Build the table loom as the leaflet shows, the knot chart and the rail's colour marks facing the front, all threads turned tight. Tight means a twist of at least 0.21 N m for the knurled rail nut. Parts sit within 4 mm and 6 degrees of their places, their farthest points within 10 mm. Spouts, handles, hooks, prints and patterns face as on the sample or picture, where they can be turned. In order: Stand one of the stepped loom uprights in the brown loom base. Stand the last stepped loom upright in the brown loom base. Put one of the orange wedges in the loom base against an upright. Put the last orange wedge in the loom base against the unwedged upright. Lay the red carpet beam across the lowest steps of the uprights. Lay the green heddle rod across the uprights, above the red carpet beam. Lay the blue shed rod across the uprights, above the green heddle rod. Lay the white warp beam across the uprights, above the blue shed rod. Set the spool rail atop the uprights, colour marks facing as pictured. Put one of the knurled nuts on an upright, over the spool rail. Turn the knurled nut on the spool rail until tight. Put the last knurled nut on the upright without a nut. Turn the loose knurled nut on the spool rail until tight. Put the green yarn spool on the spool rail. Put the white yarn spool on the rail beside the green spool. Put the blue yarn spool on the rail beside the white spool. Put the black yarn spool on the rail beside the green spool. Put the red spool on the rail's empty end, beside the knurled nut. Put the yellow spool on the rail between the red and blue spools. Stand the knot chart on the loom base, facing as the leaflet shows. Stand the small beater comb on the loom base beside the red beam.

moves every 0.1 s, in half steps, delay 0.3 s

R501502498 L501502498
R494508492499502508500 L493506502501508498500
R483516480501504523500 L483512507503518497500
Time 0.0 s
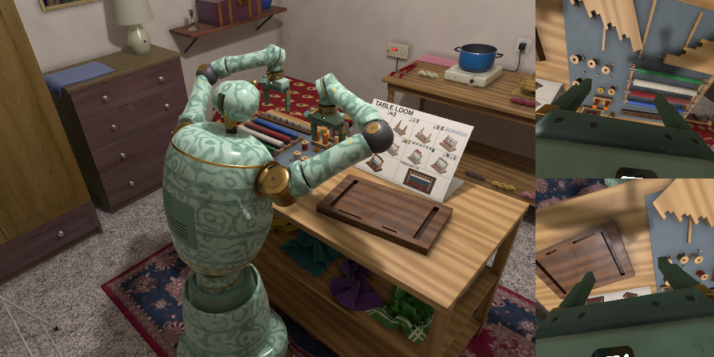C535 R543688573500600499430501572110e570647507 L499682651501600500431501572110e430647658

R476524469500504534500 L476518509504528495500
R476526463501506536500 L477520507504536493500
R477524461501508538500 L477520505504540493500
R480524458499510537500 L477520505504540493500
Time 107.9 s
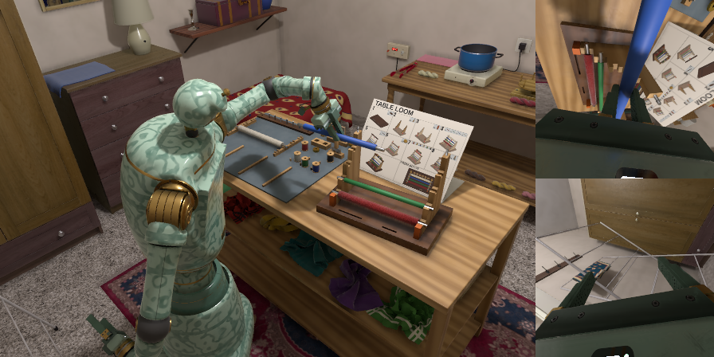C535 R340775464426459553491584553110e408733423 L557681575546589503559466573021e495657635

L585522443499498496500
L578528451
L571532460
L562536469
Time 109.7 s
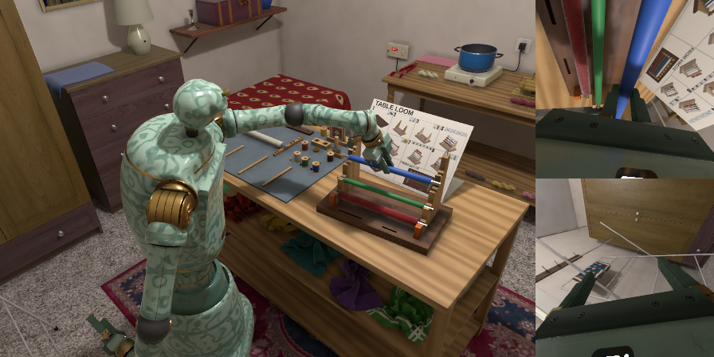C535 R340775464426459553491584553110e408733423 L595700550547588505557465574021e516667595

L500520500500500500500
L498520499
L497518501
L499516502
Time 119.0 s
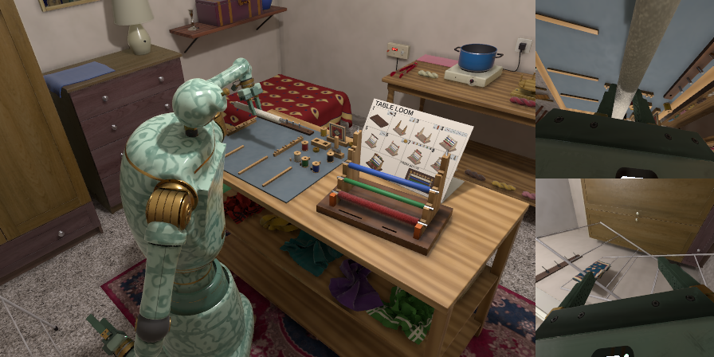C535 R340775464426459553491584553110e408733423 L475708693526594477570499572029e413671655

B499503490
B499507474
B498512455
B497515442
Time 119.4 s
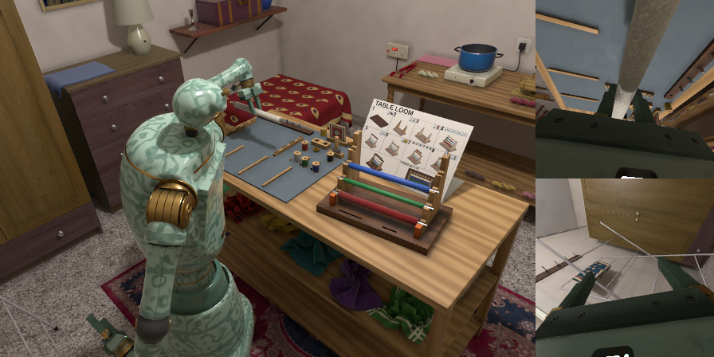C535 R340775465426459553492584553110e408733423 L475708693526594476570499572029e413672655

B497517436
B497517438
B498515445
B498511459
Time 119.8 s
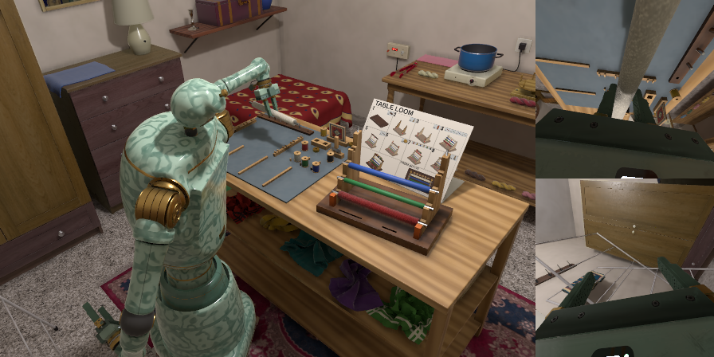C535 R332775479434459563499584554110e396733428 L497708687522594473579499561029e427672658

B499506477
B499503488
B497505481
B495510463
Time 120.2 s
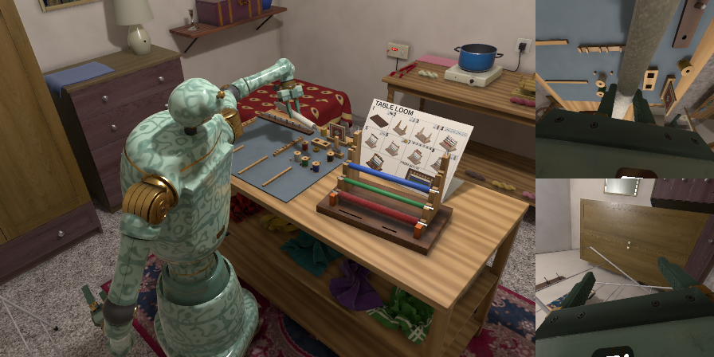C535 R327774496443459572506584553110e381733437 L520708679518594470587499549029e448671659

B493514447
B493516438
B492516437
B493515443
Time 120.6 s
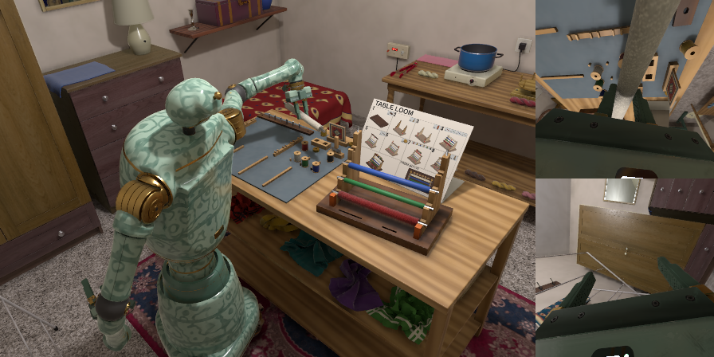C535 R323775506449459576511584553110e375733442 L530708673516594469590499543029e456672659

B494511456
B497507473
hold
hold
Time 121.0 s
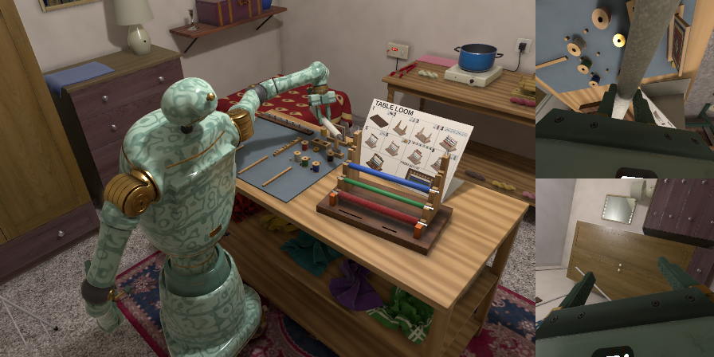C535 R320775528463459583519584550110e359733457 L552708657510594467596499526029e477671656

hold
hold
hold
L521488488500498500500
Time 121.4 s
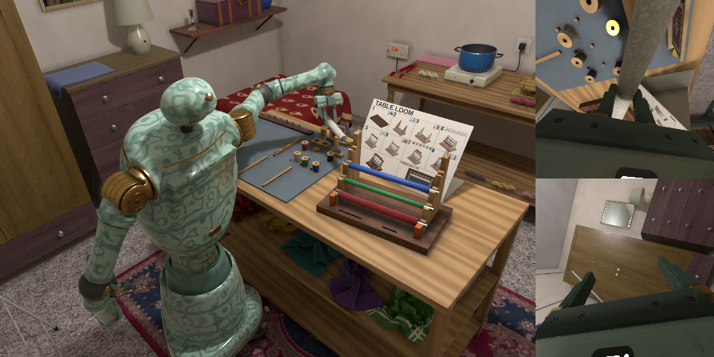C535 R320775532465459584521584549110e355733461 L556708653509594466597499523029e483671654

L543472476500496500500
L565456462500492500500
L572448451500488500500
L574440444500484500500
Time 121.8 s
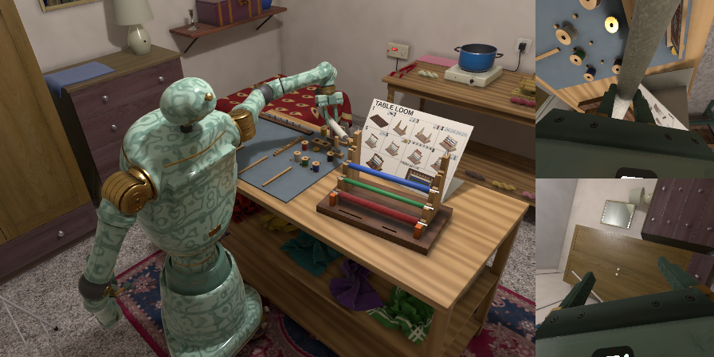C535 R319775532465459584521584549110e355733461 L559706652509594466597499524029e484671654

L572440439501484498500
L567440435501486498500
L563440434500486500500
L558440428500486500500
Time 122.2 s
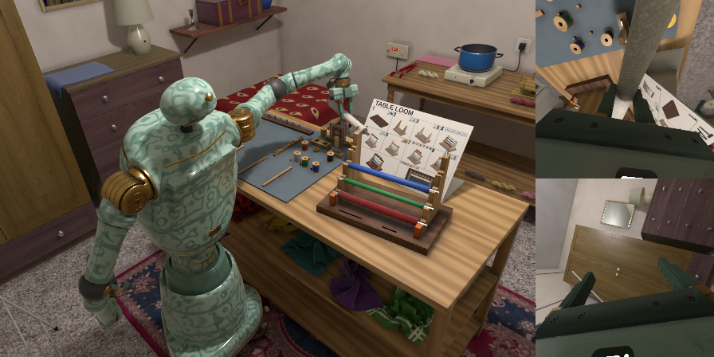C535 R320775532465459584521584549110e355733461 L573694642512594468594500533029e497665649

L555442425500486500500
L550442421501486498500
L547444418499484497500
Re493490487 L542444415499484497500e562480429
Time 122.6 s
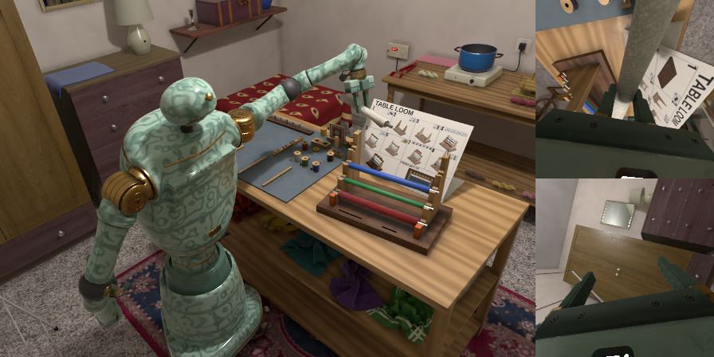C535 R320775532465459584521584549110e355733461 L587681628515594469590499543029e512662641

L537446411501486498500e552466435
Re494492492 L531448409501486498500e538456439
L527456408500486500500e532458439
L521464408498486499500e527462441
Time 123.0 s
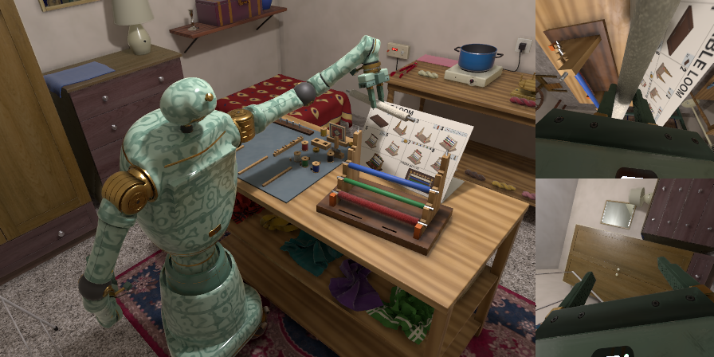C535 R320775532465459585521584549110e355733461 L597668611519594471585499553029e526662627

L514472408500488500500
L508482414501488498500
L504490422499490497500
L500502429498490499500
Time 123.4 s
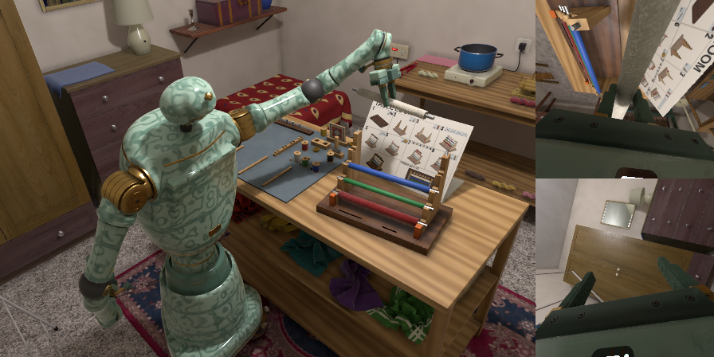C535 R320775532465459584521584549110e355733461 L602660592521594473579500561029e533654615

L498510434500492500500
L495518437500492500500
L492526445498492499500
L490536451497492501500
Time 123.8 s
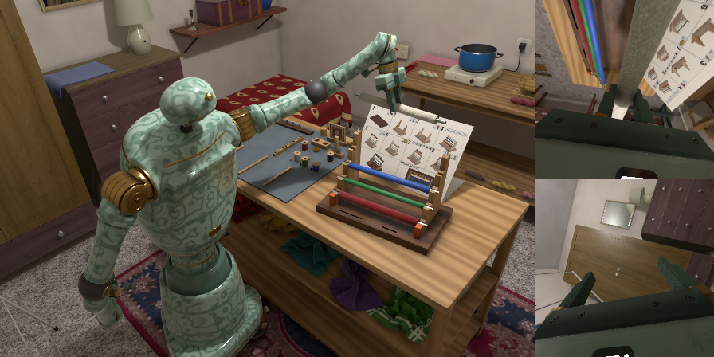C535 R320775532465459584521584549110e355733461 L603658576524594475574499567029e536653608

L490544457499492502500
L491554462500492500500
L491562468500492500500
L491572476498492499500
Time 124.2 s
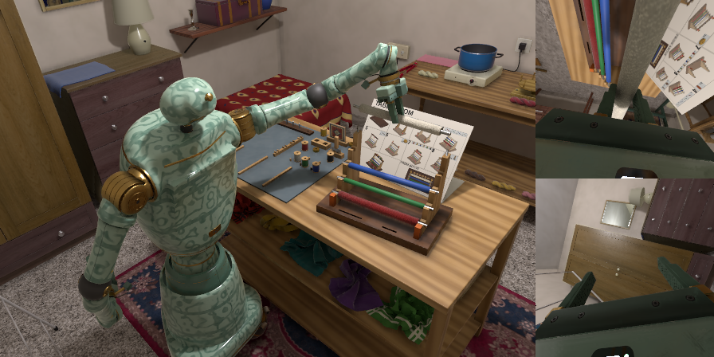C535 R320775532465459584521584549110e355733461 L602663564525594476570499571029e538656606

L493576483498490499500
L495576490500490500500
L495570494499492502500
L497552497
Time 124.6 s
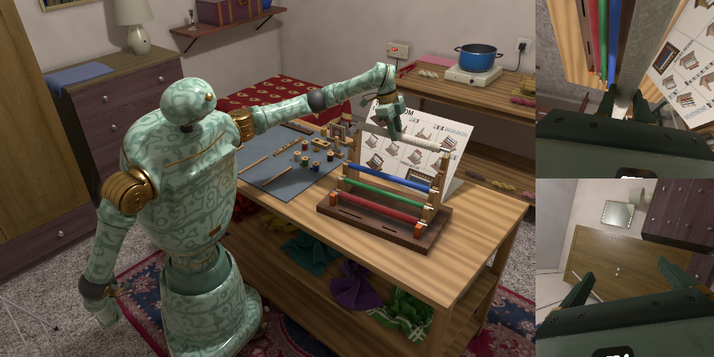C535 R320775532465459584521584549110e355733461 L600677558527594478565499576029e537662609

L498532499
L497516501
hold
hold
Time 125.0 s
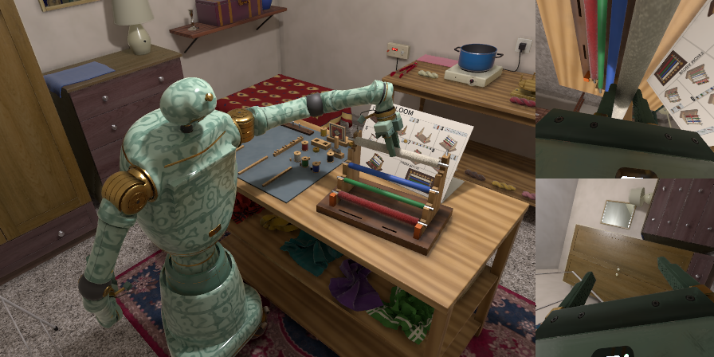C535 R320775532465459584521584549110e355733461 L600689556528594479562500579029e536667612

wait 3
L498500499
hold
L498500499
hold
hold
L499514502
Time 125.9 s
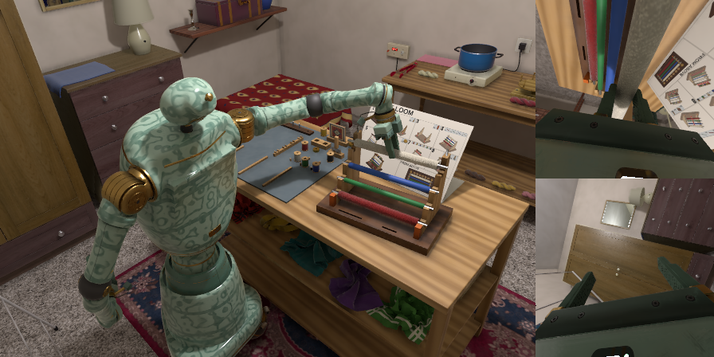C535 R320775532465459584521584549110e355733461 L600690556528594479562500579029e536667613

L499526504
L499528504
L499522502
L497520501
L497520501
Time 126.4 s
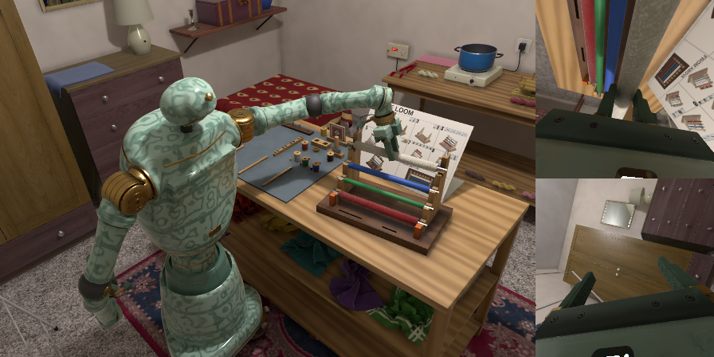C535 R320775532465459584521584549110e355733461 L600693556528594479562499579029e535668614

L499520502
L500516500
hold
L498504499
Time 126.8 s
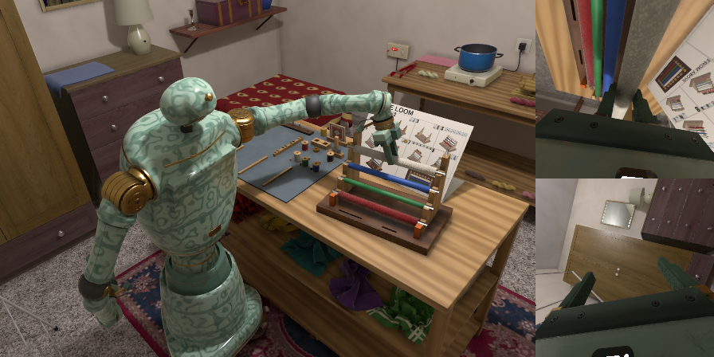C535 R320775532465459584521584549110e355733461 L600697557528594479562499579029e535669615

hold
hold
L499502502500500500500
L499504502500500500513
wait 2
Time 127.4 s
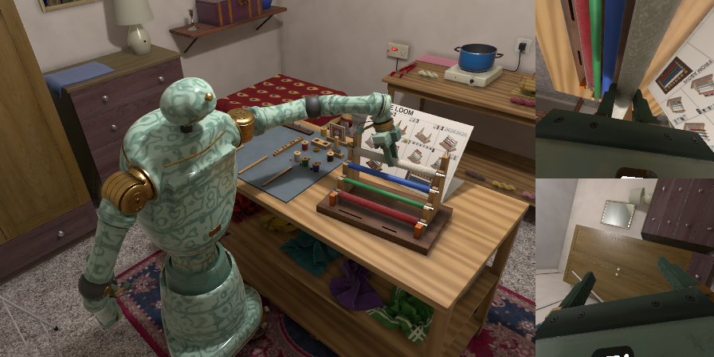C535 R320775532465459584521584549110e355733461 L600699556528594479562499579029e534670615

hold
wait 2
L498486499
L498470499
L500460500
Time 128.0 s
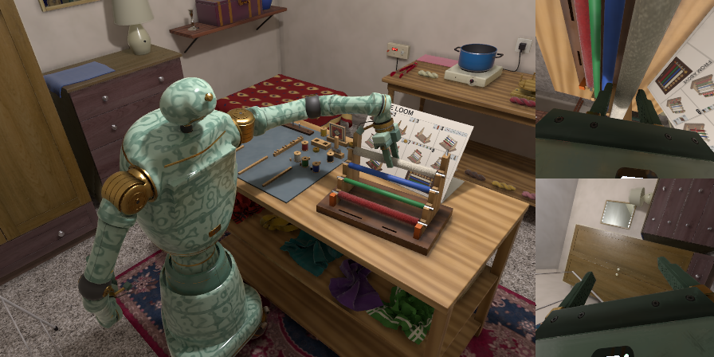C535 R320775532465459584521584549110e355733461 L600699557528594479562499579042e534670615

L500462500
L500472500
L500482500
L500492500
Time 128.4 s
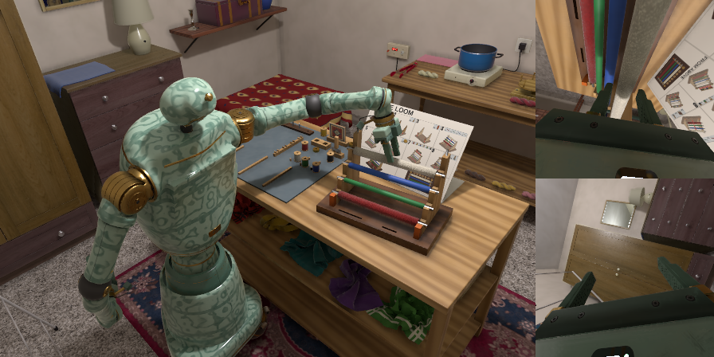C535 R320775532465459584521584549110e355733461 L600693556528594479562499579042e535669614

hold
hold
hold
hold
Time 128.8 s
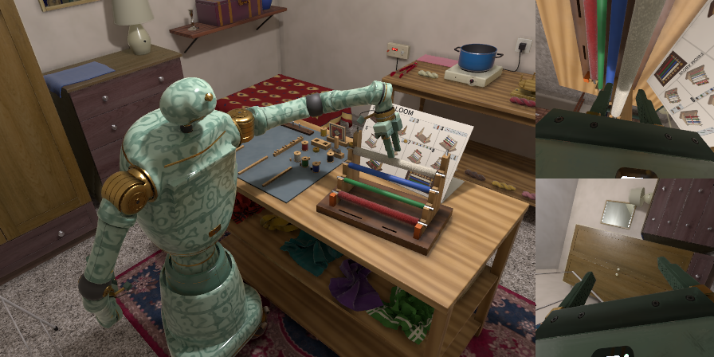C535 R320775532465459584521584549110e355733461 L600689556528594479562499579042e536667613

B501500503
B503499514
B506497529
B510496545
B513495557
B515495566
B516494572
